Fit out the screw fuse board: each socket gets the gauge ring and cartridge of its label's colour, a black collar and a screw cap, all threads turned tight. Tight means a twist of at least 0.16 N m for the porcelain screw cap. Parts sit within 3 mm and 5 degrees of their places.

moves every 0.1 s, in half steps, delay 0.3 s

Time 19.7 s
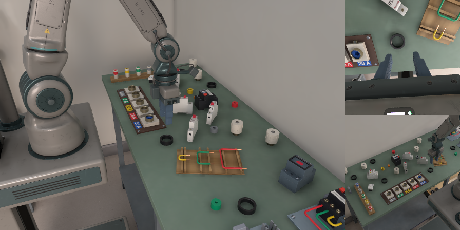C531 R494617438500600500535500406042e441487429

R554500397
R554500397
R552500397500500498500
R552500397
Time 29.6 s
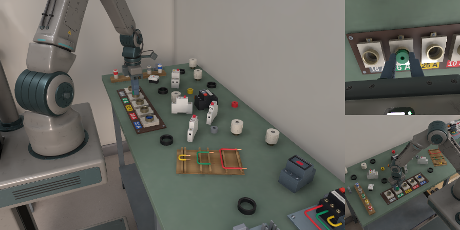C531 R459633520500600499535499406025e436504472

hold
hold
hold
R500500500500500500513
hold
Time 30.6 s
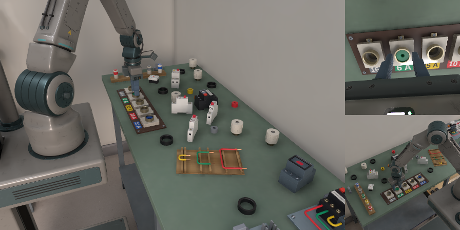C531 R459633520500600499535499406038e436504472

R509440502500500500504
R533420509
R561426516
R590450526
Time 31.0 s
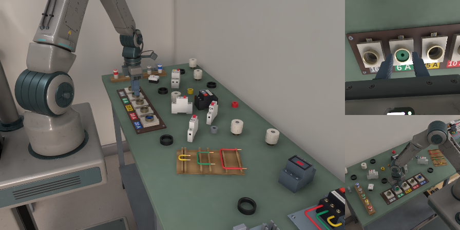C531 R459632520500600499535499406038e436503471

R604476531
R613496533
R613500533
R612500531502498500500
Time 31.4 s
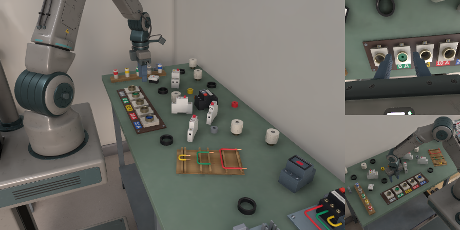C531 R470617523500600499535499406042e438500465

R612500531
R612508531
R608518530
R586550525
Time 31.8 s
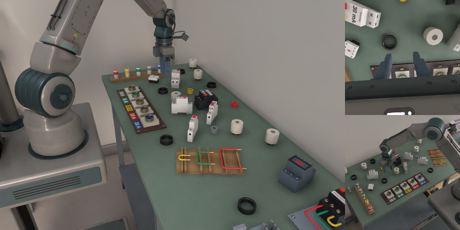C531 R493616530500600499536499407042e450509471

R559576517
R529580510
R509562504
R500534500
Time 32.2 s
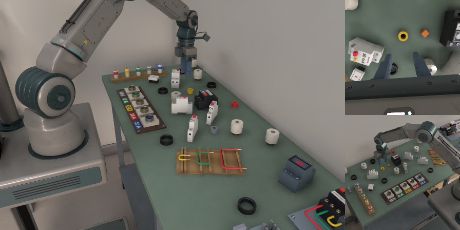C531 R515621536500600500536500407042e463522477

hold
hold
hold
hold
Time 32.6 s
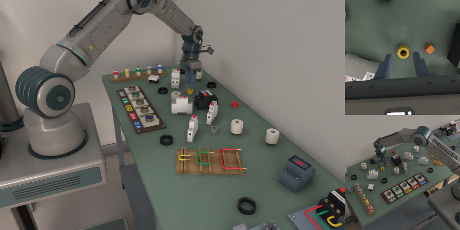C531 R518634537500600500536500407042e467531480

R501512498
R501522496
R501528496
R500522498
R500512500
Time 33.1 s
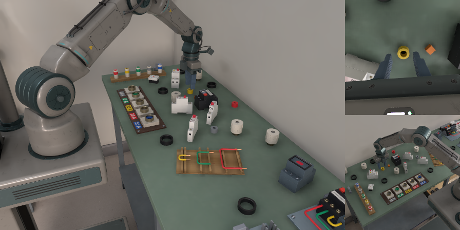C531 R518635537500600500536500407042e467531480

hold
hold
R500500498500500500460
R500500500500500500460
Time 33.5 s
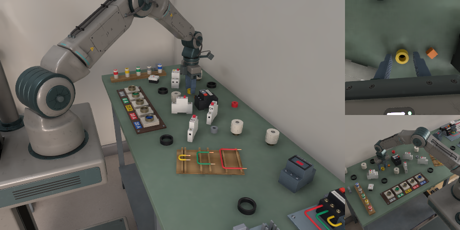C531 R518639536500600500536500407042e468533481

R500500500500500500463
hold
hold
hold
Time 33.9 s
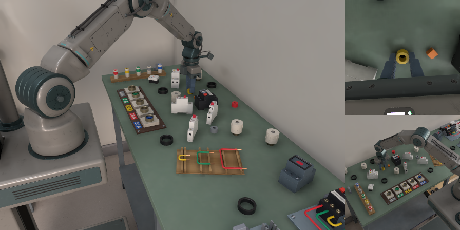C531 R518639536500600500536500407025e468533481

R500470500
R500440498
R495410495
R483402490
R460410477
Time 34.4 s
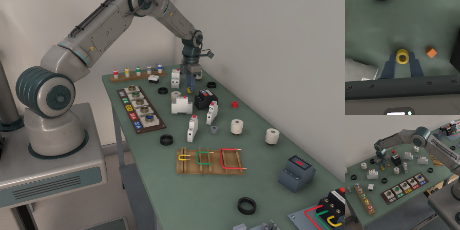C531 R519636537500600500536500407025e468533481

R435432460
R416462448
R407484444
R402498443
